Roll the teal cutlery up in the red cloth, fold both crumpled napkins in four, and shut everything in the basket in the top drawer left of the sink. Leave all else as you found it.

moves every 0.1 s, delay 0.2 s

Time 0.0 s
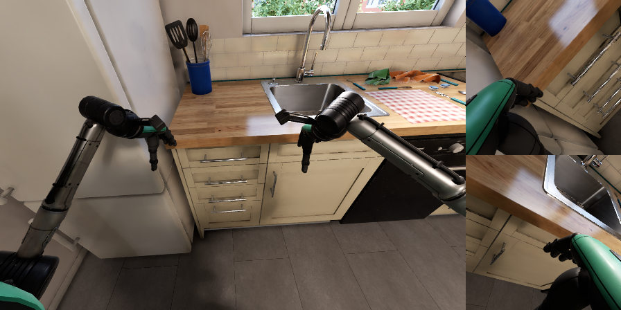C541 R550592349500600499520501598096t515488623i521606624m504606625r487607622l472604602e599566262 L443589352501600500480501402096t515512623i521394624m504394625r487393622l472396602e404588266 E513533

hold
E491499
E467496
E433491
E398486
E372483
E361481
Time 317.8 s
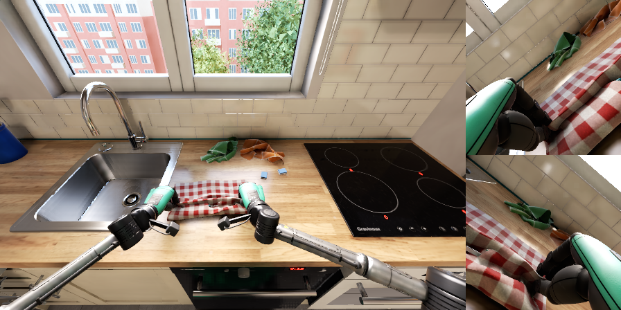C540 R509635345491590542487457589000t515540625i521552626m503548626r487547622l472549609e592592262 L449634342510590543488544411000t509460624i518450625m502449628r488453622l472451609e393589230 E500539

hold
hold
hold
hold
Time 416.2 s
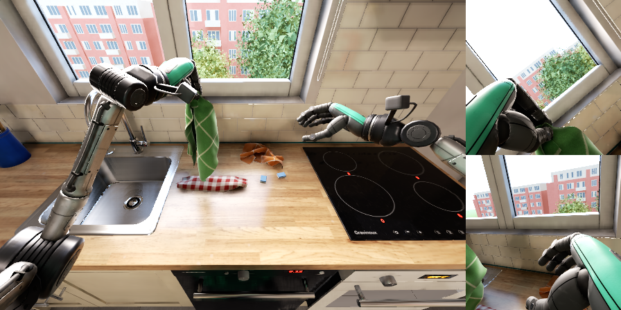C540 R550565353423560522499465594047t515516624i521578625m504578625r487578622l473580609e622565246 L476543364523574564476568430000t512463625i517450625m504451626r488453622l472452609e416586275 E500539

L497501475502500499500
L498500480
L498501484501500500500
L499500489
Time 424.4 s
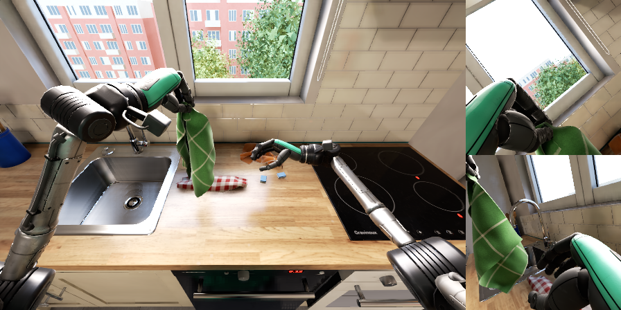C540 R521599356417545466447460575032t515523625i521571625m504571626r487571622l473573609e585588274 L474544347529571564470571436000t512463625i517450625m504451626r488453622l472452609e409590264 E500539

R496495501497501499500 L499500501500512500500
R496495501496501499500 L498500501500512500500
R497495501496501500500 L499499500500512500500
R496495500497501500500 L499499500500512500500
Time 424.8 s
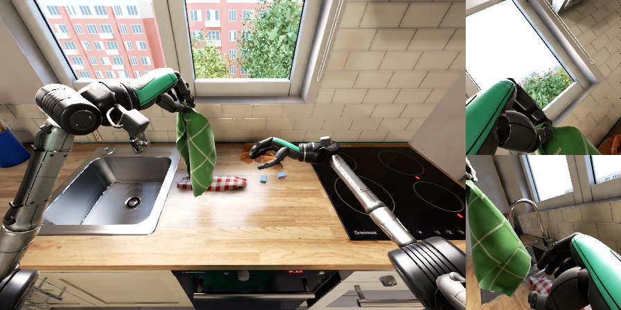C540 R520597356417544465448464578032t515523625i521571625m504571626r487571622l473573609e585588274 L474544348539571559461571441000t512463625i517450625m504451626r488453622l472452609e404588263 E500539

R496494500497501500500 L499499501500512500500
R496495500497501499500 L499500501500512499500
R497495500496501500500 L499500501500512499500
R497495501496501500500 L499500501500511500500
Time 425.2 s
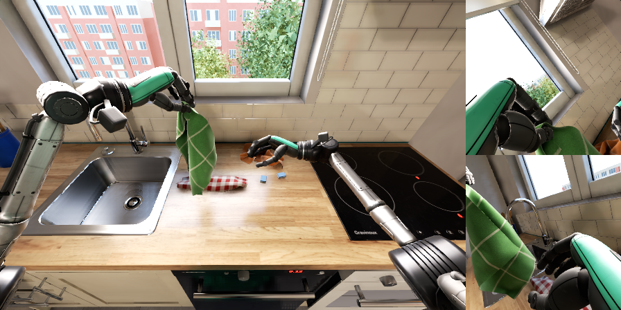C540 R518595357417542464449468580032t515523625i521571625m504571626r487571622l473573609e586587274 L474544348548571551451571449000t512463625i517450625m504451626r488453622l472452609e401585262 E500539

R496495501496501500500 L499499501500512500500
R496495500497501499500 L499500501500512500500
R496496500497501499500 L499499501500512500500
R497495500497501500500 L499500501500512500500
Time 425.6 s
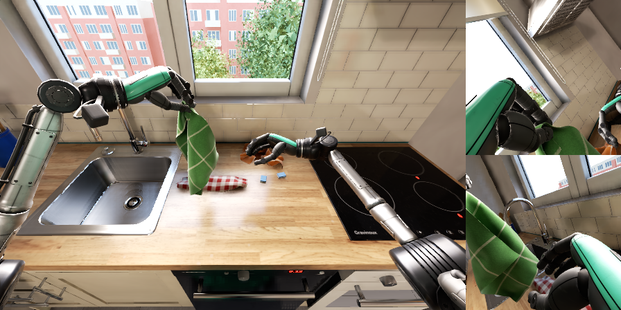C540 R516593357417541463450473582032t515523625i521571625m504571626r487571622l473573609e586587274 L474544348557571542444571458000t512463625i517450625m504451626r488453622l472452609e400584264 E500539

R496495500496501500500e503496502 L500500501500512500500
R496495500496501500500 L500500501500512500500
R496495501497501499500 L500499501500512500500
R497495501497501500500 L499500501499512500500
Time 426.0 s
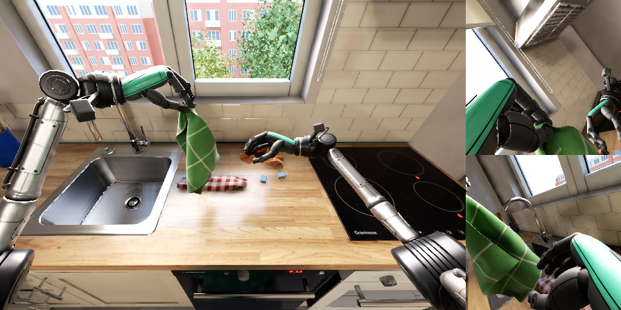C540 R515591357416540462451477584032t515523625i521571625m504571626r487571622l473573609e587586275 L474544348563571533437571468000t512463625i517450625m504451626r488453622l472452609e403583268 E500539

R497495501497501500500 L499500501499511500500
R496495500496500500500 L500500501500511500500
R496495500497500499500 L500500501500510500500
R497496500497501499500 L500499501500510500500
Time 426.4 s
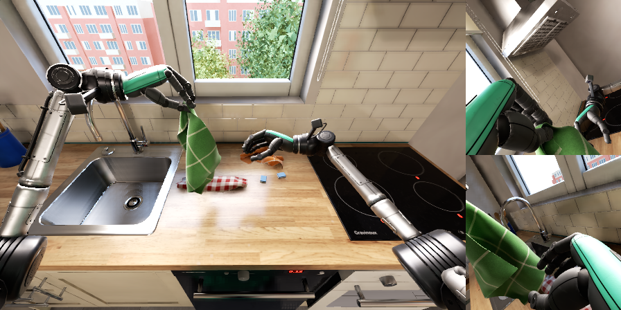C540 R513589357416538461452481586032t515523625i521571625m504571626r487571622l473573609e587585275 L473544348567571521433571478000t512463625i517450625m504451626r488453622l472452609e406581272 E500539

R498497500498501500500 L499500501500508500500
R498497500498501500500 L500499500500506500500
L500500500500504500500
L500499500500503500500
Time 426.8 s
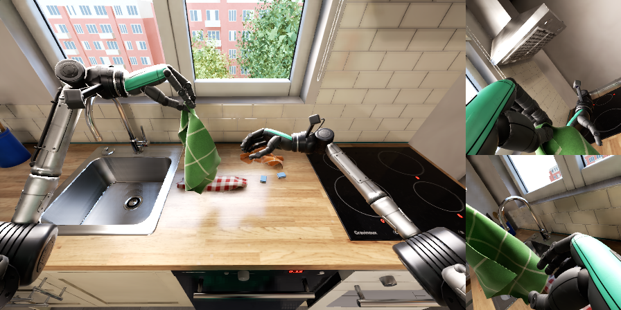C540 R512588357416537461453485587032t515523625i521571625m504571626r487571622l473573609e587584276 L473545348570570513431571487000t512463625i517450625m503451626r488453622l472452609e409579277 E500539

R500499500
hold
hold
hold
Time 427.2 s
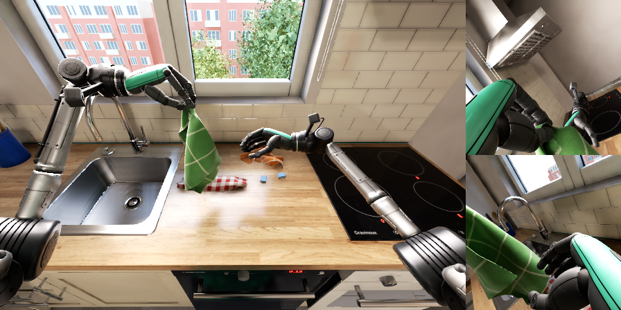C540 R512588357416537461453486587032t515523625i521571625m504571626r487571622l473573609e588584276 L474544348570570510430571489000t512463625i517450625m503451626r488453622l472452609e410578278 E500539

hold
hold
L500500500
hold
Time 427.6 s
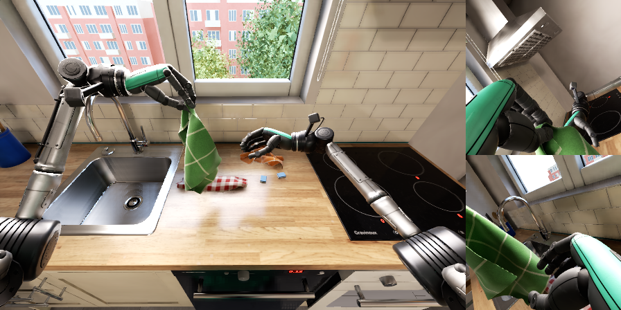C540 R512587357416537461453486587032t515523625i521571625m504571626r487571622l473573609e588584276 L473544348570571510430571489000t512463625i517450625m503451626r488453622l472452609e410578278 E500539

hold
R496499499499498500500
R492498499499497500500
R486497499498495499500
R482497499498493499500
R479496499497492498500
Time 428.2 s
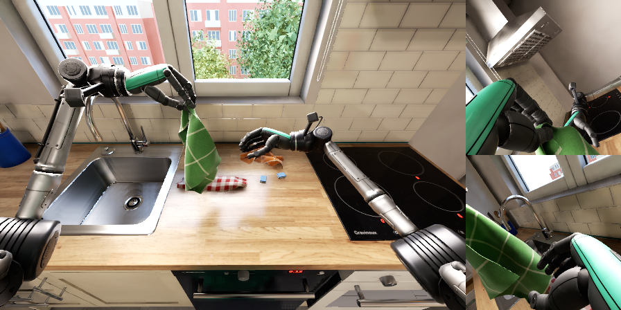C540 R511587357417537459451486586032t515523625i521571625m504571626r487571622l473573609e586584277 L473544348570571510430571489000t512463625i517450625m503451626r488453622l472452609e409578278 E500539

R479496499497492498500
R479496499497492499500
R480497498498493499500
R483498496499495499500
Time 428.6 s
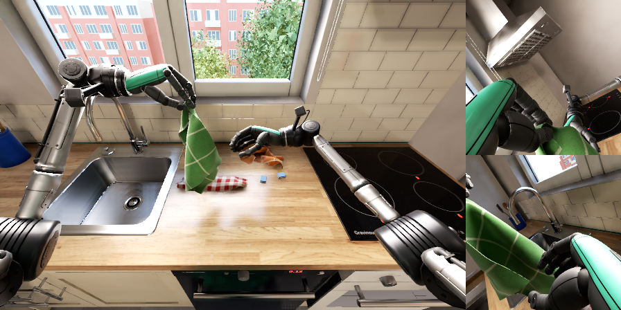C540 R503586356422537449442491581032t515523625i521571625m504571626r487571622l473573609e580581283 L474544348570571510430571489000t512463625i517450625m503451626r488453622l472452609e410578278 E500539

R486501495499497499500
R488503493
R490504492500499500500
R491504492
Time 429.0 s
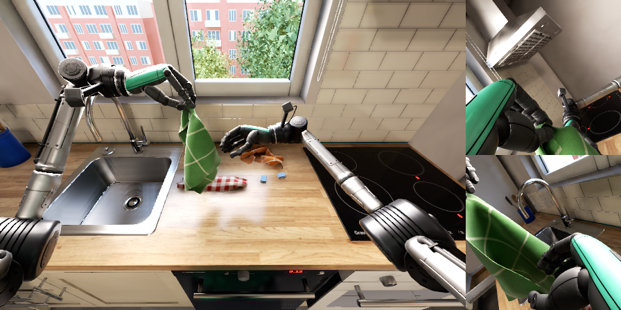C540 R496585355427536442436493576032t515523625i521571625m504571626r487571622l473573609e575579286 L473544348570571510430571489000t512463625i517450625m503451626r488453622l472452609e410578278 E500539

R491504493
R491505493
R491505492
R493503494
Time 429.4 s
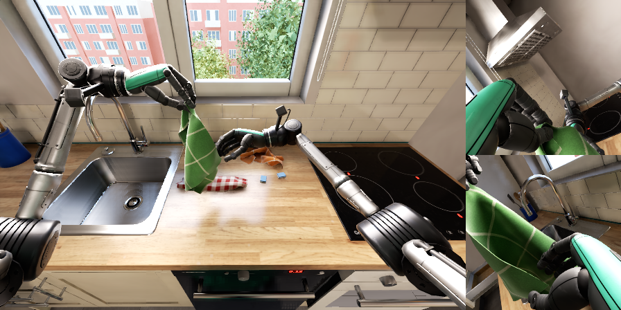C540 R492587352428536441435493576032t515523625i521571625m504571626r487571622l473573609e574581285 L473544348570571510430571489000t512463625i517450625m503451626r488453622l472452609e410578278 E500539

R495501496
R498501498
hold
hold
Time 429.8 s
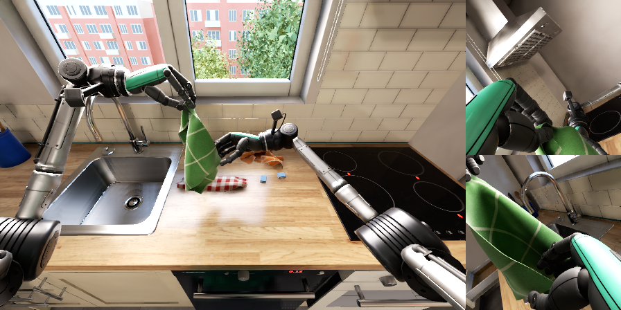C540 R489588349428536441435493576032t515523625i521571625m504571626r487571622l473573609e574582284 L473544348570571510430571489000t512463625i517450625m503451626r488453622l472452609e410578278 E500539

hold
R500499500
Rt500505500i500496500m500494500r500495500l500496500
hold
Rt500505500i500496500m500494500r500495500l500496500
Rt500505500i500496500m500494500r500495500l500495500
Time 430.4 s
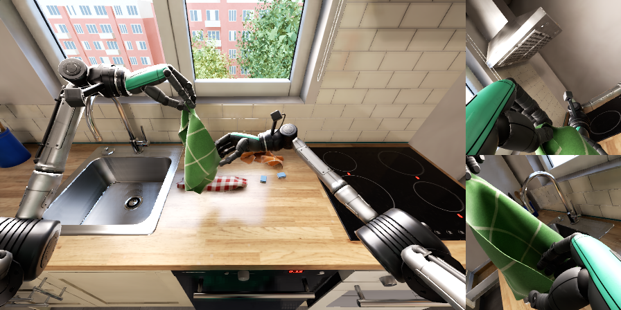C540 R489589349428536441435493576028t515525625i521569625m504568626r487569622l473571609e574583284 L473544348570571510430571489000t512463625i517450625m503451626r488453622l472452609e410578278 E500539

Rt500504500i500496500m500494500r500495500l500495500
Rt500504500i500496500m500494500r500495500l500495500
Rt500505500i500495500m500494500r500495500l500494500
Rt500505500i500496500m500494500r500495500l500494500
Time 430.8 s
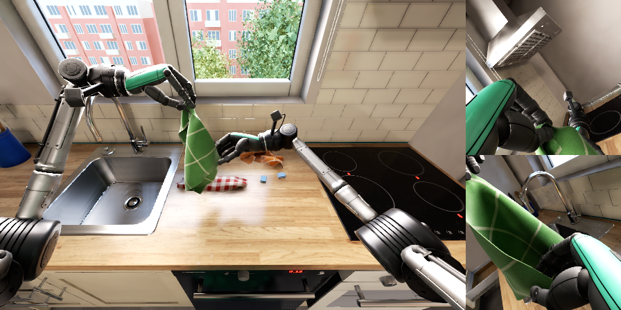C540 R489589349428536441435493576016t515531625i521564625m504560626r487563622l472565609e574583284 L473544348570571510430571489000t512463625i517450625m503451626r488453622l472452609e410578278 E500539

Rt500505500i500495500m500494499r500494500l500494500
Rt500505500i500495500m500495499r500494500l500494500
Rt499505500i500495500m500496500r500494500l500494500
Rt499505500i500495500m500495500r500494500l500494500
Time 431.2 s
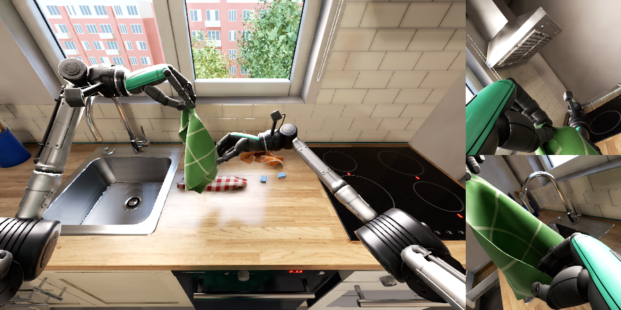C540 R489589349428536441435493576003t516537625i521558625m504553625r487556622l472558610e574583284 L473544348570571510430571489000t512463625i517450625m503451626r488453622l472452609e410578278 E500539

Rt500506500i500495500m500495500r500494500l501494500
Rt500507499i500494499
Rt500508499i500493499
Rt500507497i500495498
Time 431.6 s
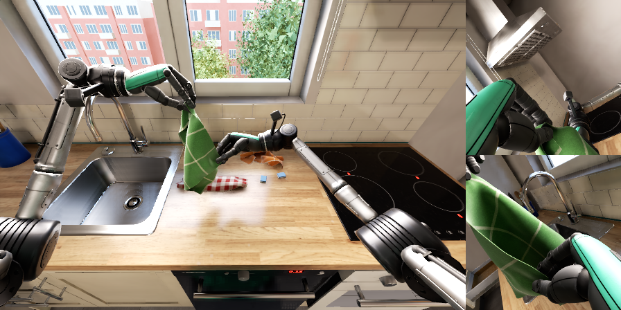C540 R489589349428536441435493576000t515540626i521554626m504549626r487548622l472551610e574583284 L473544348570571510430571489000t512463625i517450625m503451626r488453622l472452609e410578278 E500539

Rt501516494i499491497m501494497
Rt501527490i498484494m501492496
Rt502529489i498483494m501492496
hold
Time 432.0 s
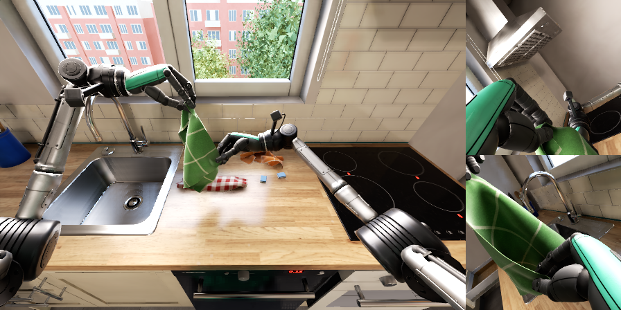C540 R489589349428536441435493576000t516542625i522553626m504547626r487547622l473549610e574583284 L473544348570571510430571489000t512463625i517450625m503451626r488453622l472452609e410578278 E500539

Ri496483493
Rt501527488
Ri493486494
hold
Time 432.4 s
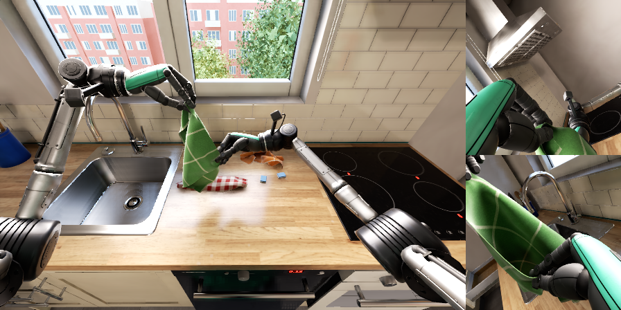C540 R489589349428536441435493576000t517543626i527550625m504546625r487547622l473549610e574583284 L473544348570571510430571489000t512463625i517450625m503451626r488453622l472452609e410578278 E500539

hold
hold
hold
hold
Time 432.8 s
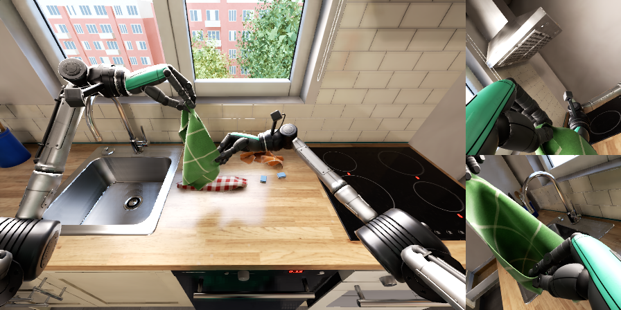C540 R489589349428536441435493576000t517544625i528551626m504546625r487547622l473549610e574583284 L473544348570571510430571489000t512463625i517450625m503451626r488453622l472452609e410578278 E500539

hold
hold
hold
hold
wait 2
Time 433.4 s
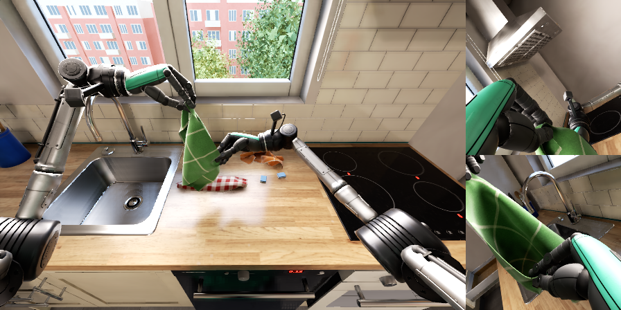C540 R489589349428536441435493576000t517545625i528551626m504546625r487547622l473549610e574583284 L473544348570571510430571489000t512463625i517450625m503451626r488453622l472452609e410578278 E500539

hold
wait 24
R501499499501501500500 L499501500499499500500
R503497499502502499500 L497502500498498501500
R506495499503504497500e515499495 L495504499497497501500
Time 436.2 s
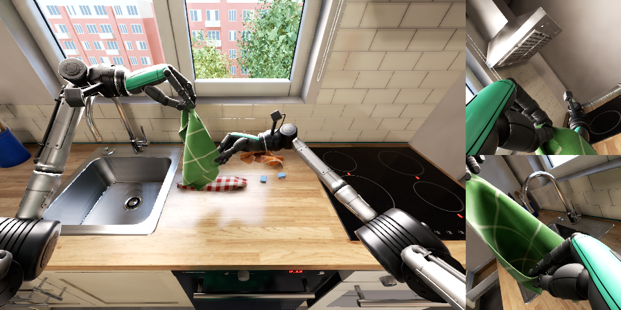C540 R489589349428536441435493576000t517545625i528551626m504546626r487547622l473549610e574583284 L473544348570571510430571489000t512463625i517450625m503451626r488453622l472452609e410578278 E500539

R509493499505506496500e520499493 L493505499496496502500
R511491497507508496500e523500490 L492508499495494502500
R512489496508508496500 L490508499494492503500
R512489496508509495500 L489510499493492503500
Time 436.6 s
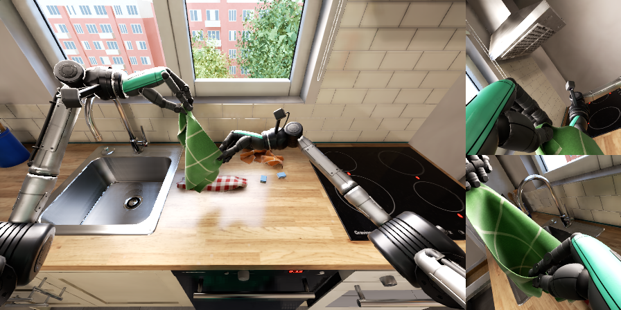C540 R491587349426542448440491579000t517545625i528551626m504546625r487547622l473549610e579582282 L471546348568572510430569482000t512463625i517450625m503451626r488453622l472452609e408578277 E500539

R512489497508509495500 L489510499493493503500
R511488497508509495500 L489511500493493502500
R510488497508509495500 L490511501492492501500
R507487497508509494500 L491512501491493501500
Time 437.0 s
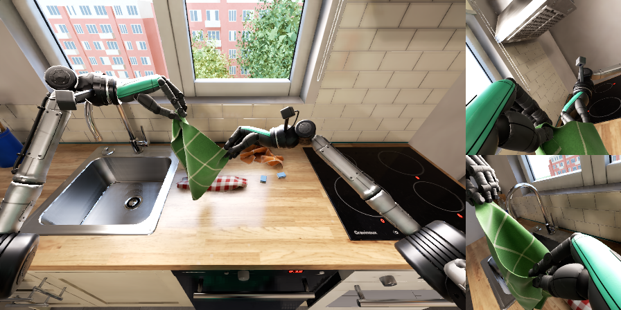C540 R496583349423553463450486585000t517545625i528551626m504546625r487547622l473549610e588582277 L467551348564576510430564468000t512462625i517450625m503451626r488453622l472452609e404579273 E500539

R506486498509508494500 L491513500491493500500
R504485498509508494500 L491513500491493500500
R504485498508509494500 L491514500491493499500
R503485497508509494500 L492514500491494499500
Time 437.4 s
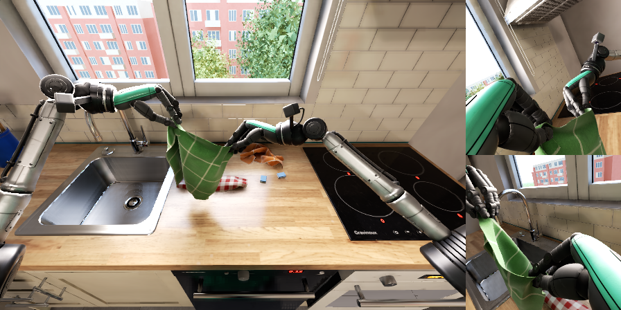C540 R499578348424562480459479589000t517545625i528551626m504546625r487547622l473549610e596579274 L463556348563577507434559454000t512462625i517450625m503451626r488453622l472452609e400580268 E500539

R503486498508508494500 L493515500490494499500
R503486498508508494500 L493515500490494499500
R503486498508509494500 L494515500490494499500
R502486498508509494500 L497515500491493498500
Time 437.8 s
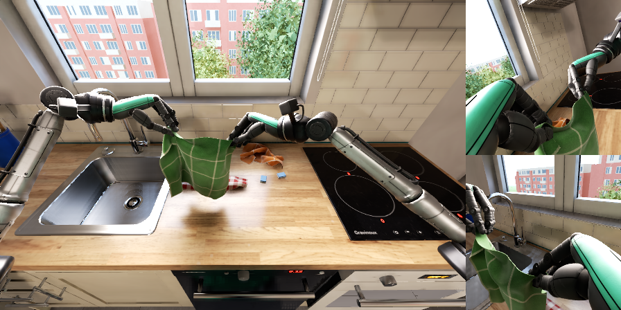C540 R501572348429570496468472590000t517545625i528551626m504546625r487547622l473549610e600576273 L460562348564577502439552440000t512462625i517450625m503451626r488453622l472452609e398581264 E500539

R500486498507508494500 L500514500491493497500
R498485498507508495500 L503515500490493495500
R497485498507508495500 L505515501490493494500
R497485498507508495500 L507516500490493494500
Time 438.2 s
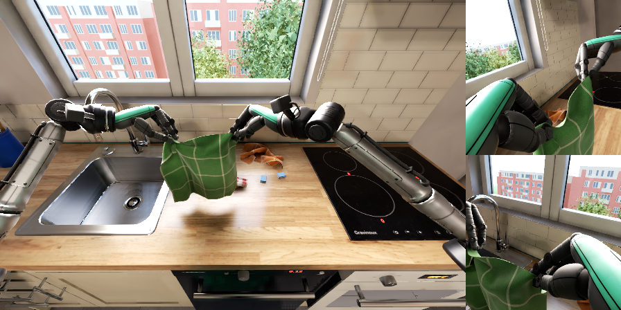C540 R502567348435575512476464590000t517545625i528551626m504546625r487547622l473549610e601574273 L459568348567574498447546428000t512462625i517450625m503451626r488453622l472452609e397582261 E500539

R497485498506508494500 L508516500491494494500
R497486498506508494500 L509516500491494494500
R497485498507508495500t501525489 L508516500490493493500
R497485498507508495500e492495510 L508516500490493493500
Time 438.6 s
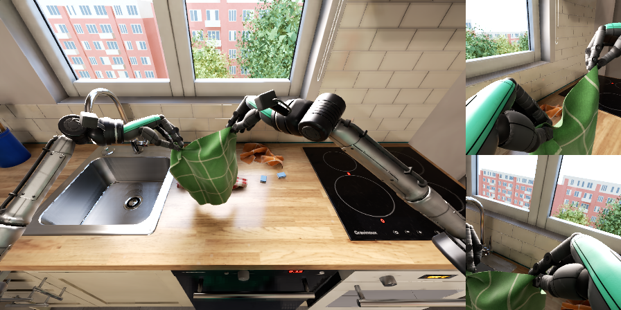C540 R501561348443578527483458589000t517545625i528551626m504546625r487547622l473549610e599574276 L462574348573568495458539418000t512462625i517450625m503451626r488453622l472452609e398586257 E500539

R496486498506507495500 L508515500491493494500
R497487499505507495500 L508514499492494495500
R497489499504506496500 L506512499493495495500
R498492499504504497500 L504508500495496496500
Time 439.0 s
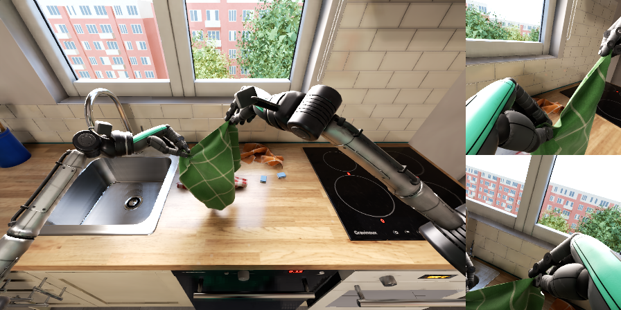C540 R500555348452579539489450586000t517545625i528551626m504546625r487547622l473549610e595572280 L465580348580560494470531410000t512462625i517450625m503451626r488453622l472452609e399589254 E500539

R499495499503503498500 L502505500496497498500
R500498500 L501503500
hold
R500499500
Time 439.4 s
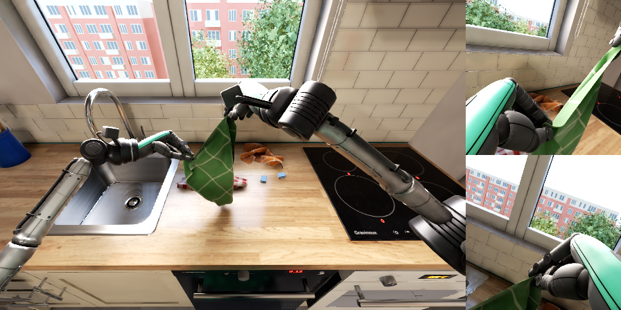C540 R499552348458578546492447584000t517546625i528551626m504546625r487547622l473549610e592571283 L467583348583555494476526407000t512462625i517450625m503451626r488453622l472452609e400591251 E500539

hold
hold
hold
hold
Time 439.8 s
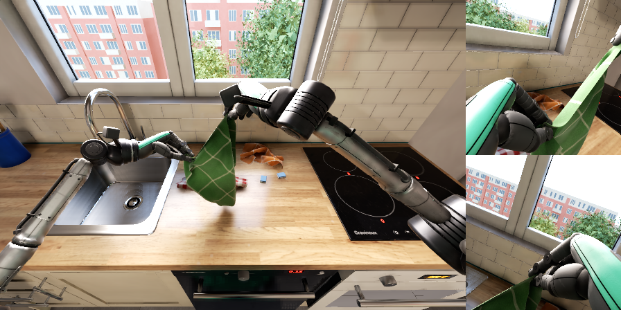C540 R499552348458578546492447584000t517546625i528551626m504546625r487547622l473549610e592571283 L467584348583555494476526406000t512462625i517450625m503451626r488453622l472452609e400591251 E500539

hold
hold
hold
hold
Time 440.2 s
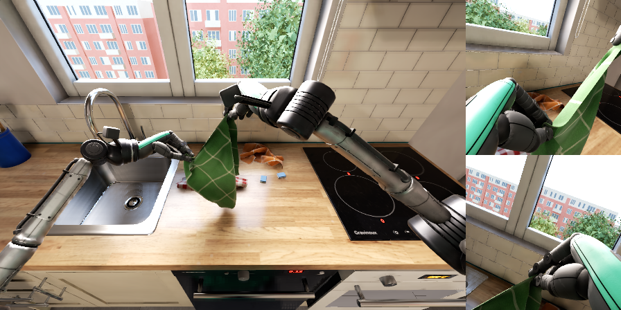C540 R499552348458578546492447584000t517546625i528551626m504546625r487547622l473549610e592571283 L467584348583556494476526407000t512462625i517450625m503451626r488453622l472452609e400591251 E500539

hold
hold
hold
hold
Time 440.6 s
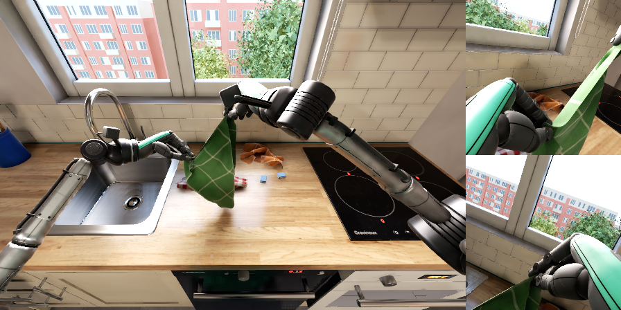C540 R499552348458578546492447584000t517546625i528551626m504546625r487547622l473549610e592571283 L467584348583556494476526407000t512462625i517450625m503451626r488453622l472452609e400591251 E500539

hold
hold
hold
hold
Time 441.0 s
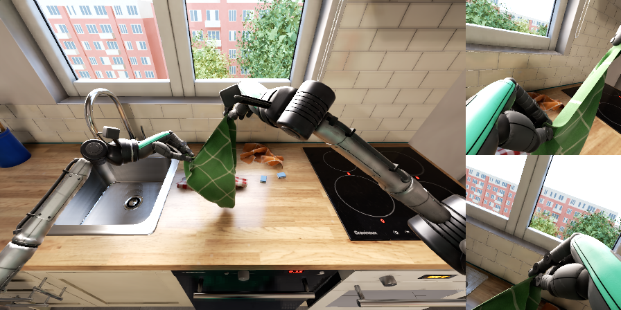C540 R499552348458578546492447584000t517546625i528551626m504546625r487547622l473549610e592571283 L467584348583556494476526407000t512462625i517450625m503451626r488453622l472452609e400591251 E500539

hold
hold
hold
hold
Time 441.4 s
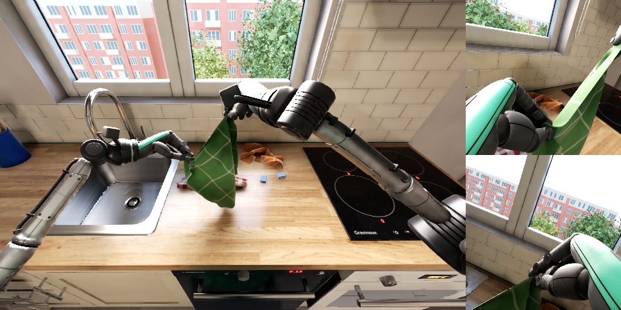C540 R499552348458578546492447584000t517546625i528551626m504546625r487547622l473549610e592571283 L467584348583556494476526407000t512462625i517450625m503451626r488453622l472452609e400591251 E500539

hold
hold
hold
hold
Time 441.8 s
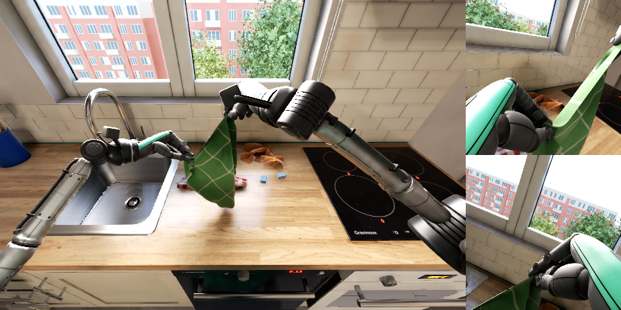C540 R499552348458578546492447584000t517546625i528551626m504546625r487547622l473549610e592571283 L467584348583556494476526407000t512462625i517450625m503451626r488453622l472452609e400591251 E500539

hold
hold
hold
hold
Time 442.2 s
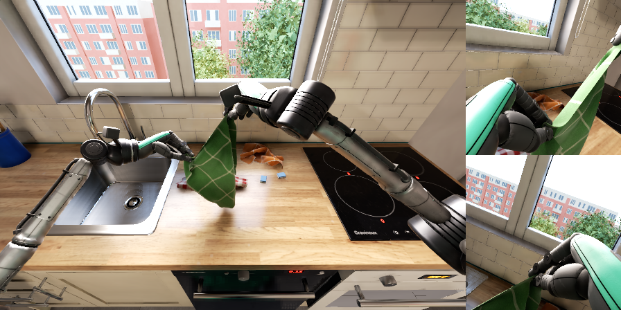C540 R499552348458578546492447584000t517546625i528551626m504546625r487547622l473549610e592571283 L467584348583556494476526407000t512462625i517450625m503451626r488453622l472452609e400591251 E500539

hold
hold
hold
hold
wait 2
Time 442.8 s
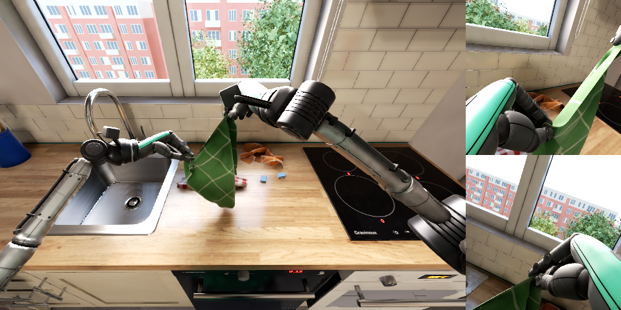C540 R499552348458578546492447584000t517546625i528551626m504546625r487547622l473549610e592571283 L467584348583556494476526407000t512462625i517450625m503451626r488453622l472452609e400591251 E500539

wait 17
L504502500
L508505500
L514509500
L516511500
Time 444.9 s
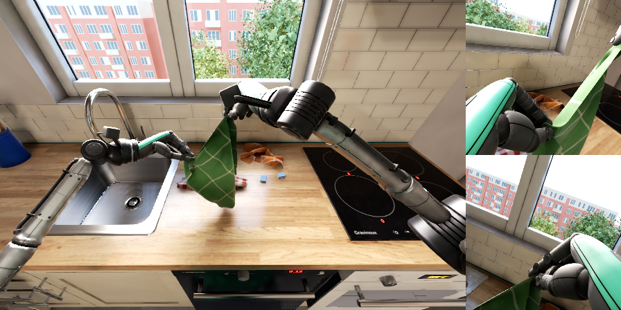C540 R499552348458578546492447584000t517546625i528551626m504546625r487547622l473549610e592571283 L467584348583556494476526407000t512462625i517450625m503451626r488453622l472452609e400591251 E500539

L515511499
L511508499
L506504500
hold
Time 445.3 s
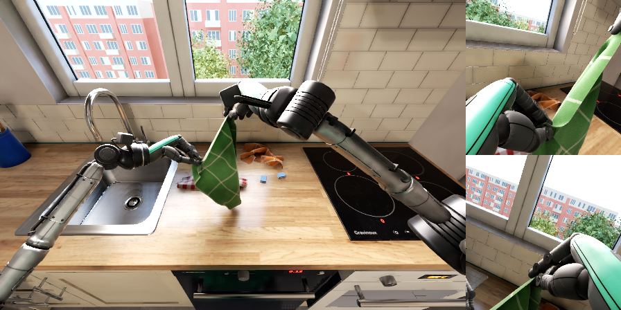C540 R499552348458578546492447584000t517546625i528551626m504546625r487547622l473549610e592571283 L473588348583556494476526407000t512462625i517450625m503451626r488453622l472452609e403593252 E500539

L500501500
hold
hold
hold
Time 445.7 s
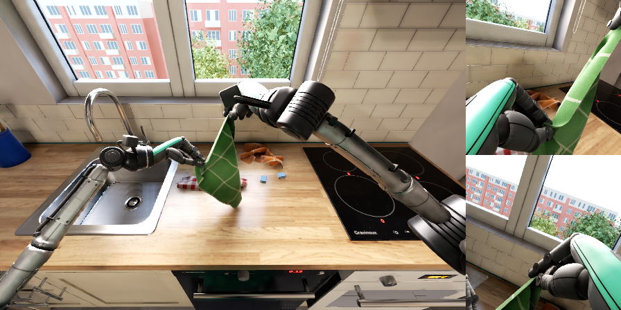C540 R499552348458578546492447584000t517546625i528551626m504546625r487547622l473549610e592571283 L475589348583555494476526407000t512463625i517450625m503451626r488453622l472452609e403593252 E500539

hold
hold
hold
hold
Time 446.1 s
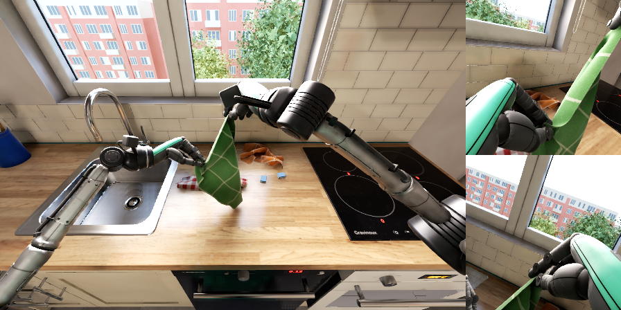C540 R499552348458578546492447584000t517546625i528551626m504546625r487547622l473549610e592571283 L475589348583555494476526407000t512463625i517450625m503451626r488453622l472452609e403593252 E500539

hold
hold
hold
Lm501508496l500499500
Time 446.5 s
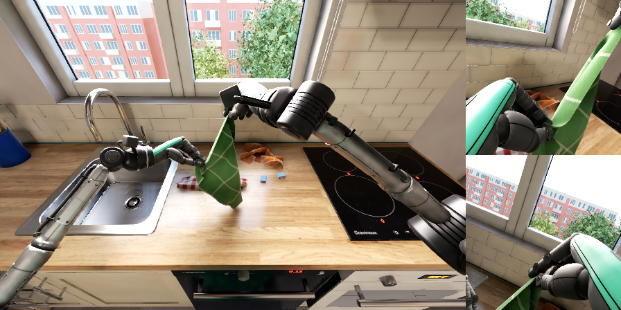C540 R499552348458578546492447584000t517546625i528551626m504546625r487547622l473549610e592571283 L475589348583555494476526407000t512463625i517450625m503451626r488453622l472452609e403593252 E500539

Lt504483493i503507497m501501497r499494501l498494501
Lt503501498i503493500m500488499r499487501l498485501
Lt502514499i502482500m500483500r499479500l500479500
Lt502517500i501482500m500480500r500484499
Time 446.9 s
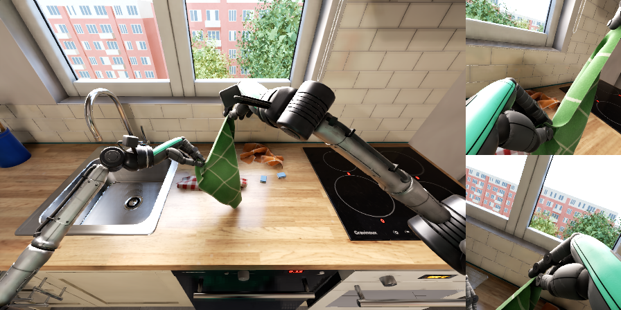C540 R499552348458578546492447584000t517546625i528551626m504546625r487547622l473549610e592571283 L475589348583555494476526407000t513462625i518450625m504450626r487451622l472450609e403594252 E500539

Li501484500m500488500r501490499
Lt500505501i501493500r501495500l501495499
Li500498500
Ll501498500
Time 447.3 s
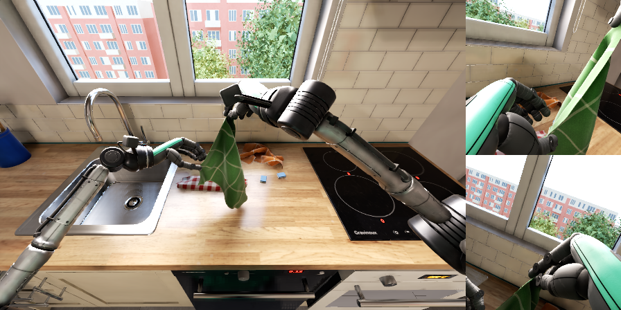C540 R499552348458578546492447584000t517546625i528551626m504546625r487547622l473549610e592571283 L475589348583556494476526406031t515476624i521431625m504430625r487431622l471430610e403594252 E500539

hold
L499500500
hold
hold
